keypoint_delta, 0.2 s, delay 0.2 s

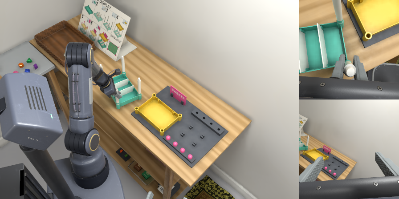R 52 880 296, 37 7 93, 85 -43 -31, 110. L -167 1207 967, 44 89 11, 26 -1 -97, 17. Base. Camera 1327, 0 79 61, 100 0 0

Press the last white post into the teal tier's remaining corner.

R500500500 L499509499505500486496499519 B500500500
